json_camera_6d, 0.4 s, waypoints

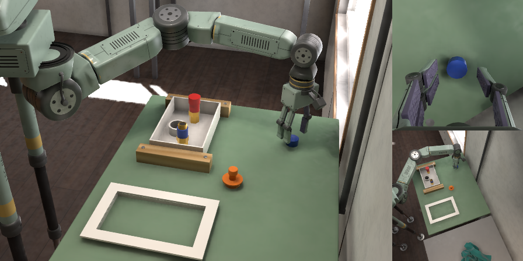R 273 1 1389, -2 83 56, 84 -29 46, 62. Base. Camera 827, 1 -83 -57
{"arm": {"position": [0.273, 0.001, 1.389], "rotation": [-0.541, -0.480, 0.691, 0.841, -0.293, 0.455], "gripper": 0.062}, "base": [0.000, 0.000, 0.000]}

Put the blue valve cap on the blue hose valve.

{"arm": {"position": [0.272, 0.006, 1.392], "rotation": [-0.535, -0.485, 0.692, 0.845, -0.296, 0.445], "gripper": 0.049}, "base": [0.000, 0.000, 0.000]}
